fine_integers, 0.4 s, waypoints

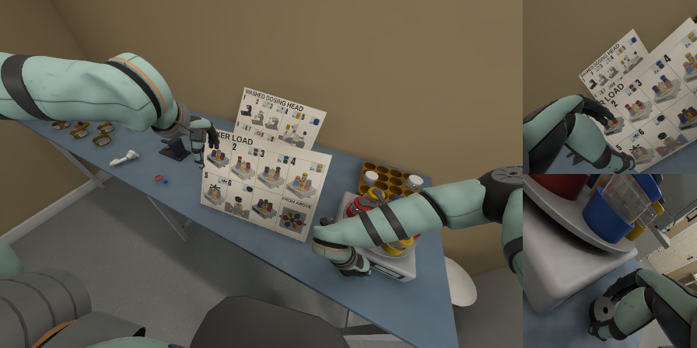R 321 -183 17, 0 0 -100, 0 -100 0, 34, tips 13 12 105, 18 59 106, 4 59 106. L 398 221 322, 0 0 -100, -100 0 0, 58, tips 12 -4 105, 18 -74 106, 3 -74 105. Base. Head 13 42. Camera 120 21 587, 66 17 -73, 23 -97 -2
32127,-18325,1718,31397,17,0,3448,1267,1211,10491,1796,5933,10590,356,5905,10592,39803,22144,32250,22254,-22173,48,5762,1219,-378,10469,1806,-7392,10569,296,-7408,10513,0,0,0,2356,7284

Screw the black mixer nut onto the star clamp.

32298,-18409,7221,31403,450,13,1591,1447,3570,9983,1705,4658,10206,357,5023,10322,39797,22146,32254,22255,-22172,53,5784,1227,-320,10469,1803,-7408,10568,299,-7423,10515,-1,-2,0,2351,7281
